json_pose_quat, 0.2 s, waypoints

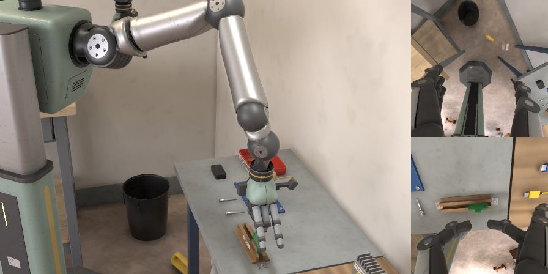R -33 -723 99, 0 1 -100, -78 -62 -1, 25, tips 0 -23 129, 23 100 131, 0 21 131, -23 102 129. L 484 -33 317, 0 0 -100, 0 -100 0, 126, tips 0 76 145, 23 -74 147, 0 -74 147, -23 -74 147. Base. Camera -1090 -1027 912, 82 35 -46, 40 -92 1
{"right": {"position": [-0.033, -0.723, 0.099], "rotation": [0.005, -0.900, 0.436, 0.001], "gripper": 0.025, "thumb": [0.000, -0.023, 0.129], "index": [0.023, 0.100, 0.131], "middle": [0.000, 0.021, 0.131], "ring": [-0.023, 0.102, 0.129]}, "left": {"position": [0.484, -0.033, 0.317], "rotation": [0.001, -1.000, 0.000, 0.001], "gripper": 0.126, "thumb": [0.000, 0.076, 0.145], "index": [0.023, -0.074, 0.147], "middle": [0.000, -0.074, 0.147], "ring": [-0.023, -0.074, 0.147]}, "base": [0.000, 0.000, 0.000]}

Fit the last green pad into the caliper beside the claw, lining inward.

{"right": {"position": [-0.032, -0.723, 0.092], "rotation": [0.000, -0.900, 0.436, -0.006], "gripper": 0.026, "index": [0.023, 0.103, 0.129], "middle": [0.000, 0.020, 0.130], "ring": [-0.023, 0.103, 0.129]}}
